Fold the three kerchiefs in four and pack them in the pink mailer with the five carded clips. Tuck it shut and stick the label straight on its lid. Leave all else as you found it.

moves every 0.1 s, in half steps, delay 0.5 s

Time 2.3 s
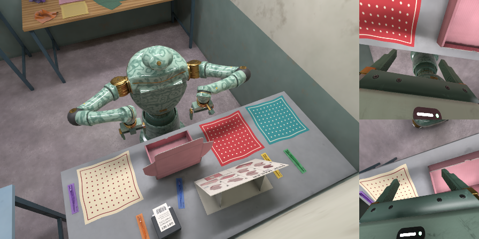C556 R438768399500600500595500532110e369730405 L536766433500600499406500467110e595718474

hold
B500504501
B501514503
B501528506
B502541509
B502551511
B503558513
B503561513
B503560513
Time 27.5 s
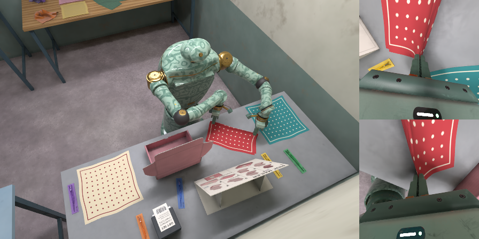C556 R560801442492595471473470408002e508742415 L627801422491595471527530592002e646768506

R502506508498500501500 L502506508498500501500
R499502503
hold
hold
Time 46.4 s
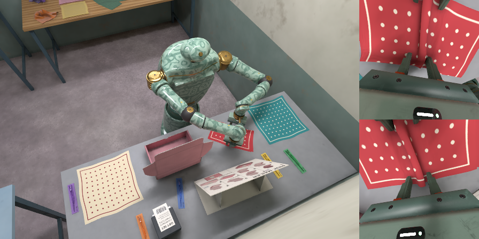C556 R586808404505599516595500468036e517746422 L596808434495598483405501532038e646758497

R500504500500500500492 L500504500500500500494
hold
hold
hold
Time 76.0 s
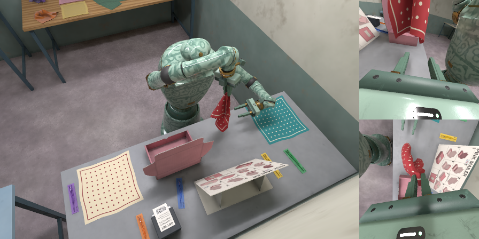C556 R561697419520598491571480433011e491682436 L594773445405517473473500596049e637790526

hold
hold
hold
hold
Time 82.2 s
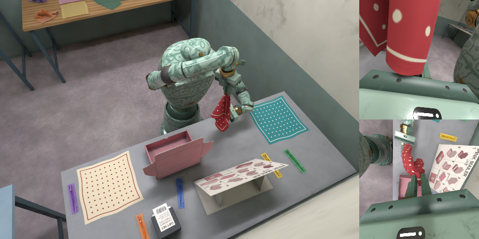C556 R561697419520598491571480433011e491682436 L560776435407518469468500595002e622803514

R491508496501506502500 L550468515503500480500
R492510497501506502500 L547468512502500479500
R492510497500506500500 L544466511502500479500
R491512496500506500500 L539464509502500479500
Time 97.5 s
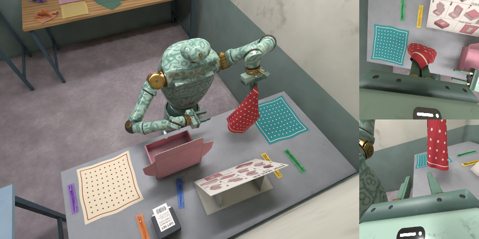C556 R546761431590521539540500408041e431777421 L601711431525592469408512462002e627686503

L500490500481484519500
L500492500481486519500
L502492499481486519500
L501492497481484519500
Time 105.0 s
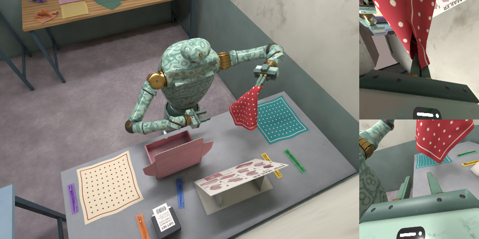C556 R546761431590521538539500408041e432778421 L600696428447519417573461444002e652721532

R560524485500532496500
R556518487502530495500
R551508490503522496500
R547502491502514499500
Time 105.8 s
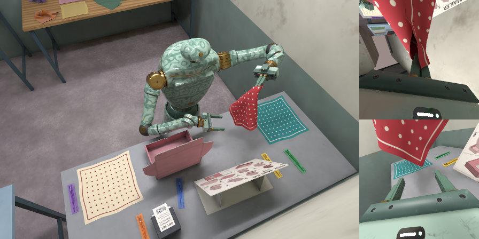C556 R573775424599515500500500400078e455797427 L600696428447519417573461444002e652721532

R540498499
R538500499
R534500500
R532498501
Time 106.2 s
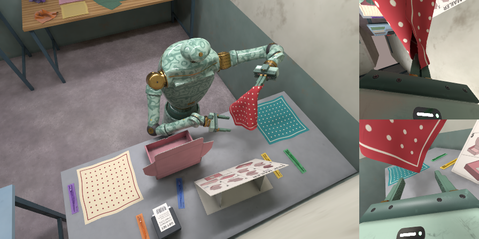C556 R583776423599515497496500400081e465798428 L600696428447519417573461444002e652721532

R531500500
R501502497 B500500500
hold
hold
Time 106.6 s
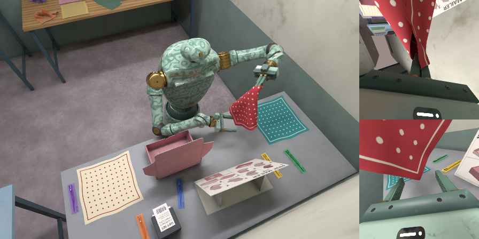C556 R590776423599515496496500400081e471798428 L600696428447519417573461444002e652721532

hold
hold
R498498501
R497494506
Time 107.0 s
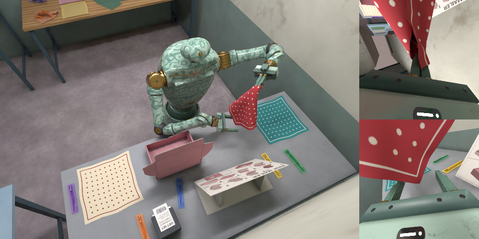C556 R592775423599515496496500400081e473798428 L600696428447519418573461444002e652721532

R494492510
R495494512
R501502497
R503502494e497490490
Re488470468
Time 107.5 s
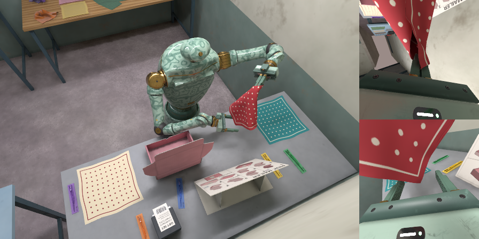C556 R592775423599515496496500400081e473798428 L600696428447519418573461444002e652721531

R499502498
hold
hold
hold
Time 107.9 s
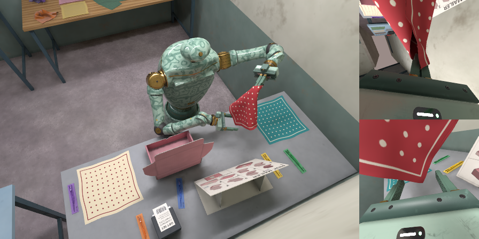C556 R592775424599515496496500400081e473798428 L600696428447519417573461444002e652721532

hold
hold
R499496498 L499496498
R499484498e506494515 L498484501e501500493
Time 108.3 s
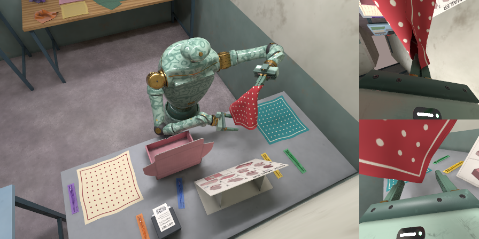C556 R592775424599515496496500400081e473798428 L600696428447519418573461444002e652721532

R499464498e508480528 L496466502e501492488
R499450503e508464529 L498450505498500501500e499480485
R498442505e507458523 L498442505e496474484
R500448500e506456520 L500448500e496472484
R501458497e502456517 L500456496e495472487
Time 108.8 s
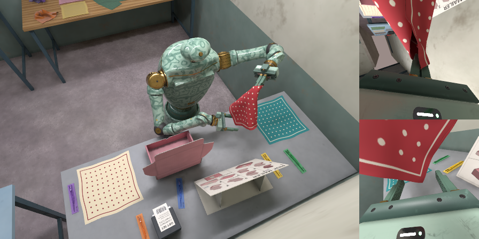C556 R592774424599515496496500400081e474798429 L600695428447519418573461444002e652721531

R499464498e498458519 L500464496e494474489
R500476500e495462521 L501476497e495480494
R502494499e497480515 L503492496e498496492
Re499496507 L503502496
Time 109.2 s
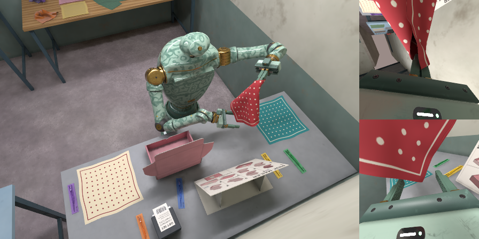C556 R592765425599515496496500400081e475792433 L599686429447518417573460444002e652718528

R499504498 L503504496503500501500
hold
hold
hold
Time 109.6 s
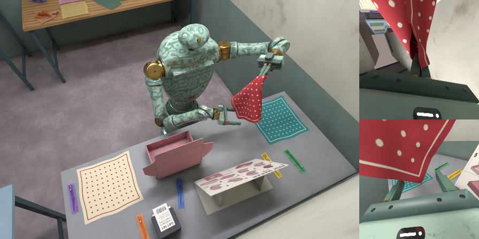C556 R592757424599515496496500400081e475782438 L599678428447518417573461444002e651712526

hold
hold
hold
hold
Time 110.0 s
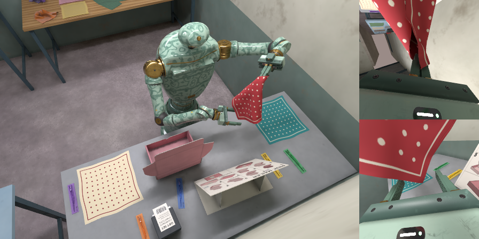C556 R592757424599515496496500400081e475782438 L600679428447519418573461444002e651713525

hold
hold
hold
hold
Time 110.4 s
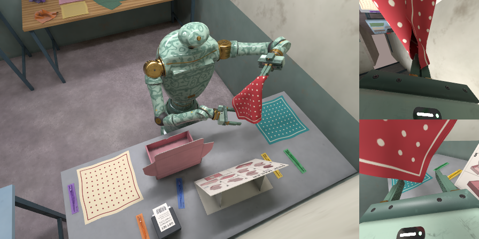C556 R592757424599515496496500400081e475782438 L600679428447519418573461444002e651713525

hold
hold
hold
R502500499
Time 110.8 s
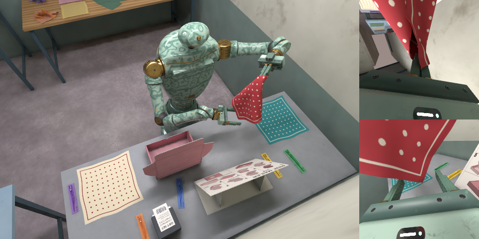C556 R592757424599515496496500400081e475782438 L600679428447519418573461444002e651713525

R516498496
R529494494
R529494496
R520496499
R509498500
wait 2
R499498498500500500474
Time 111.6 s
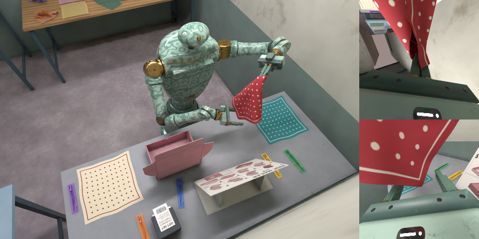C556 R596757423599515496496500400081e478781438 L600679428447519418573461444002e651713525

hold
hold
hold
R499500503500500500475
hold
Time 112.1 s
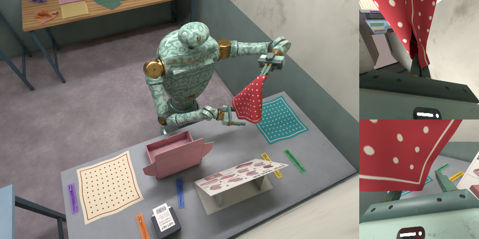C556 R597757423599515496496500400081e480780438 L600679428447519418573461444002e651713525

hold
hold
R500500500500500500470
hold
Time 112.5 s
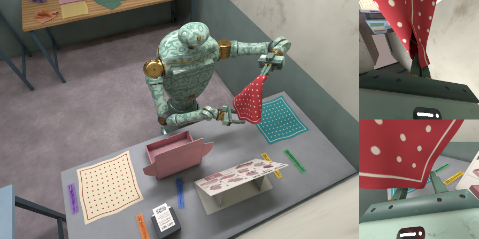C556 R597756423599515496496500400055e480780437 L600679428447519418573461444002e651713525

hold
R500498500
hold
hold
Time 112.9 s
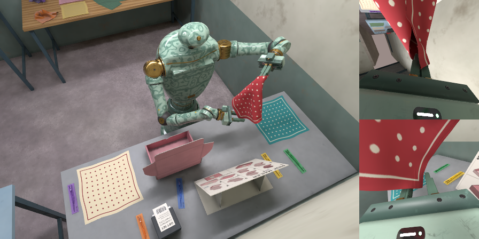C556 R597757423599515496496500400016e480780438 L600679428447519418573461444002e651713525

hold
hold
hold
hold
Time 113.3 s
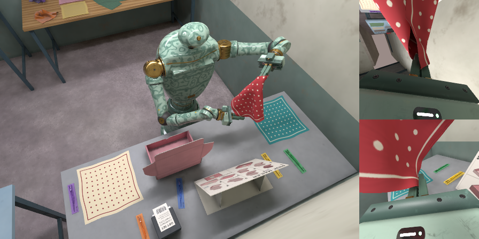C556 R597756423599515496496500400002e480780437 L600679428447519418573461444002e651713525

hold
hold
hold
hold
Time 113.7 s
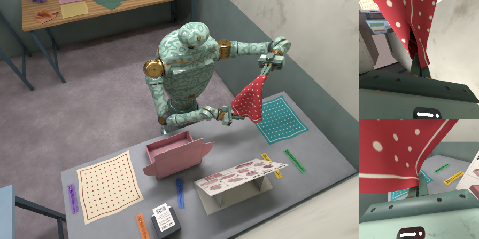C556 R597756423599515496496500400002e480780437 L600679428447519418573461444002e651713525

hold
hold
hold
hold
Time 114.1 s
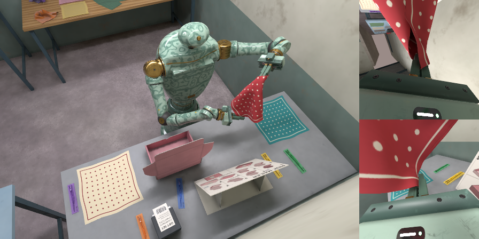C556 R597756423599515496496500400002e480780437 L600679428447519418573461444002e651713525

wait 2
R487500496501496502500 L499496503501500497500
R473502491499492503500 L499494503503502496500
R465502489499490503500 L499492503502502495500
R465504489499490503500 L501492502502502495500
R467504488499490503500 L504490503503502494500
R467502488499490503500 L502490504504504495500
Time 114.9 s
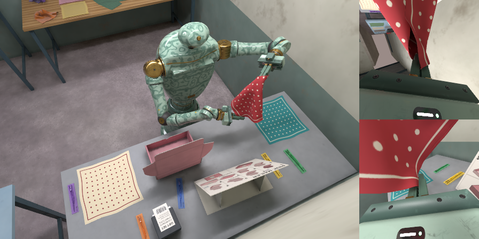C556 R597756423599515497496500400002e480780437 L600679428447519418573461444002e651713525

R467502488500490504500 L502492504504504495500
R466502491500490504500 L502492504502502495500
R466502491499490503500 L502492504502502495500
R467502488499490503500 L501492502503502494500
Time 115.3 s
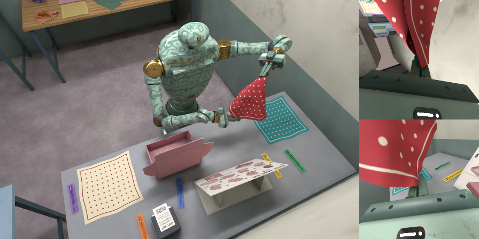C556 R589757420598518504504500400002e472777432 L600677428446523419570459441002e650711524

R467504488499490503500 L501492502503502494500
R467504488499488503500 L502492504504502495500
R465502489499488503500 L500492504503504496500
R465502489500490504500 L502490504502504495500
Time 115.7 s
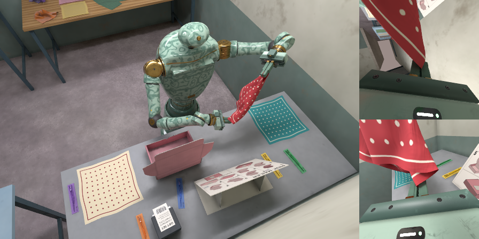C556 R582758418597520510510500401002e465775429 L601675429445527421567458439002e650709522

R467504488500490504500 L502490504503502494500
R469504489499490503500 L502492504503502494500
R479502495
R493500499 L500498500
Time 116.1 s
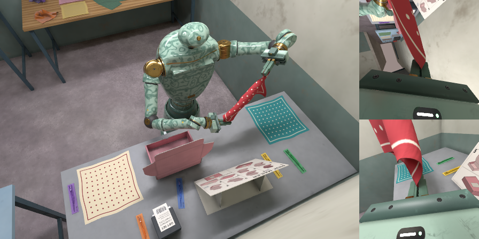C556 R575758415596522518518500402002e459772427 L601674430445531423564457437002e649707521

hold
hold
R500500500500500500536
hold
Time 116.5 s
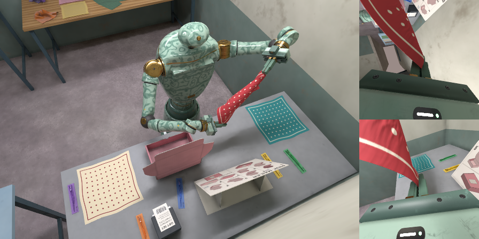C556 R569759413594524523524500403002e455770426 L601672430445535424562456435002e648705519

hold
hold
hold
R496498500502496499500
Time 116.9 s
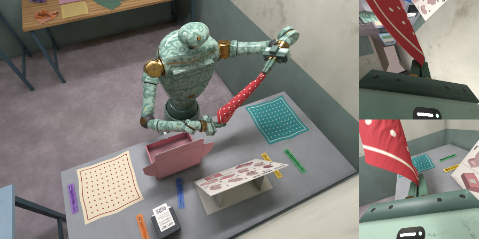C556 R569759413594524523524500403002e455770426 L601672430445534424562456435002e648705519

R489496501503492496500
R477492503503490492503
R463490503502490490500
R451486501503490492500
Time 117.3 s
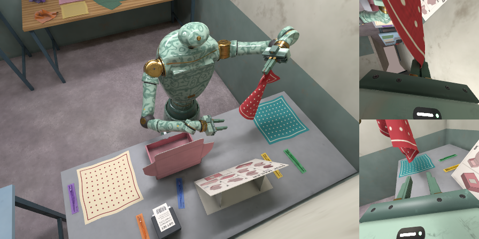C556 R569759413594524523524500403038e455770426 L601672430445534424562456435002e648705519

R440484502503488492500
R451486501501490493500
R476494501
R496498502502498499500
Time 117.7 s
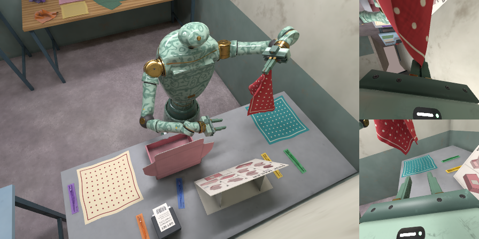C556 R566758413594520529529500404041e454771426 L601672430445534424562456435002e648705519

hold
hold
hold
hold
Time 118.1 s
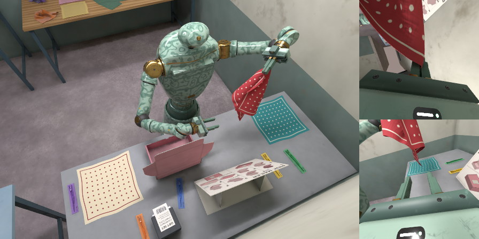C556 R555755414592515535536500407041e446771428 L601672430445534424562456435002e648705519

hold
hold
hold
hold
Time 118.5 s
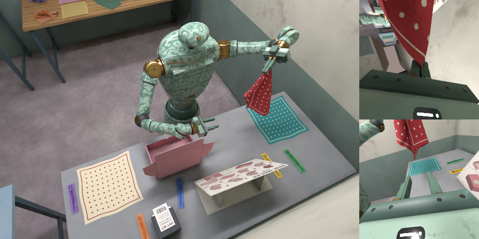C556 R556755414592515535536500407041e446771428 L601672430445534424562456435002e648705519

hold
hold
hold
hold
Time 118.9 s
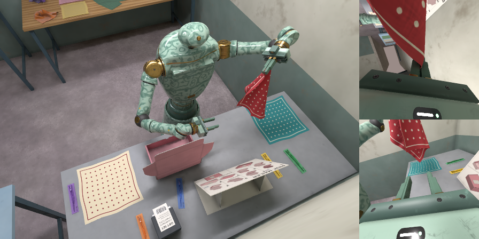C556 R556755414592515535536500407041e446771428 L601672430445534424562456435002e648705519

hold
hold
hold
hold
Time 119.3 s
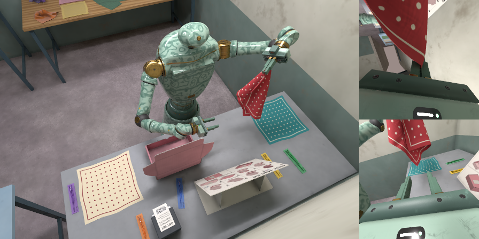C556 R556755414592515535536500407041e446771428 L601672430445534424562456435002e648705519

hold
hold
hold
hold
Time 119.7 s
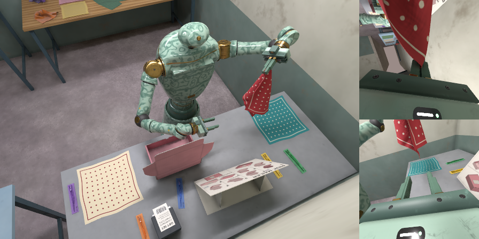C556 R556755414592515535536500407041e446771428 L601672430445534424562456435002e648705519

hold
hold
hold
hold
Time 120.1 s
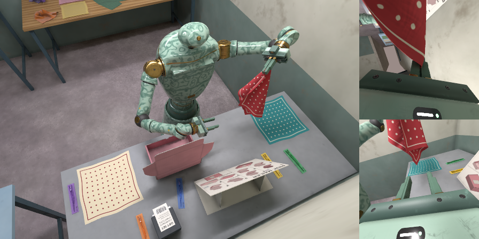C556 R556755414592515535536500407041e446771428 L601672430445534424562456435002e648705519

hold
hold
hold
hold
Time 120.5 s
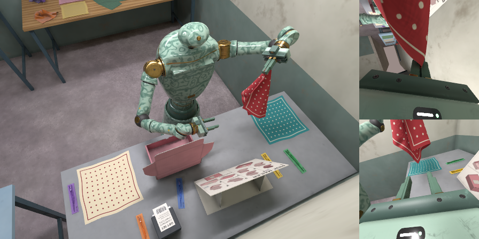C556 R556755414592515535536500407041e446771428 L601672430445534424562456435002e648705519

hold
hold
hold
hold
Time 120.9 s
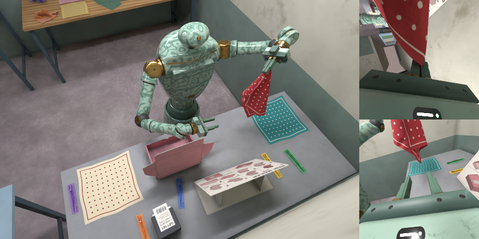C556 R556755414592515535536500407041e446771428 L601672430445534424562456435002e648705519

hold
hold
hold
hold
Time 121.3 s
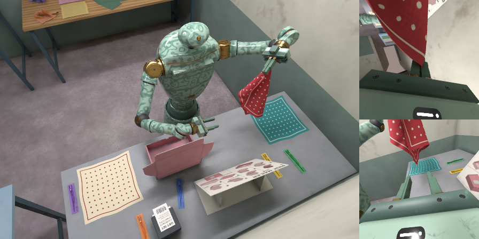C556 R556755414592515535536500407041e446771428 L601672430445534424562456435002e648705519

hold
hold
hold
hold
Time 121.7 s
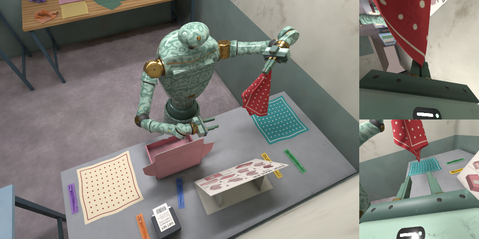C556 R556755414592515535536500407041e446771428 L601672430445534424562456435002e648705519

hold
hold
hold
hold
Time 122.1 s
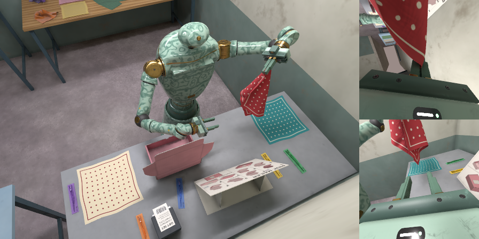C556 R556755414592515535536500407041e446771428 L601672430445534424562456435002e648705519

hold
hold
hold
hold
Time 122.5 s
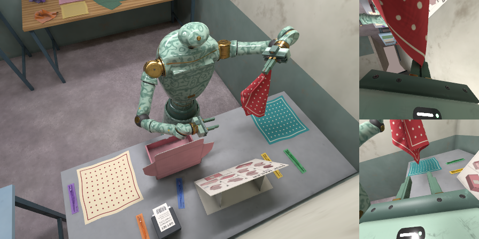C556 R556755414592515535536500407041e446771428 L601672430445534424562456435002e648705519

hold
hold
hold
hold
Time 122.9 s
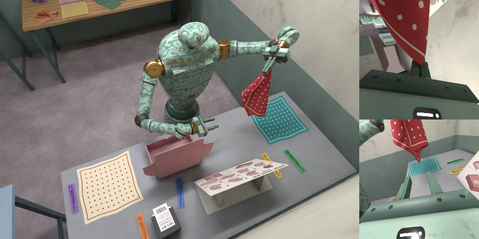C556 R556755414592515535536500407041e446771428 L601672430445534424562456435002e648705519

hold
hold
hold
hold
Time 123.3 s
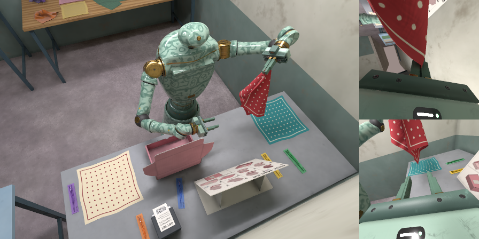C556 R556755414592515535536500407041e446771428 L601672430445534424562456435002e648705519

hold
hold
hold
hold
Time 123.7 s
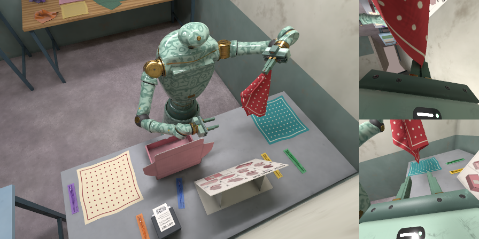C556 R556755414592515535536500407041e446771428 L601672430445534424562456435002e648705519

hold
hold
hold
R520486521498508501500
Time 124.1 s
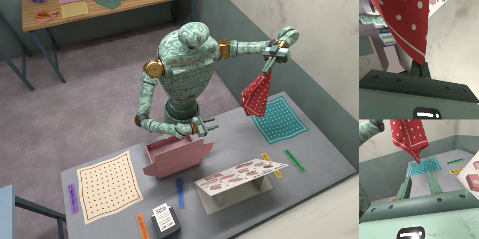C556 R556755414592515535536500407041e446771428 L601672430445534424562456435002e648705519

R540472542499516503503
R552464552499518503500e523504497
R551466550499518503500
R548470545501518502500
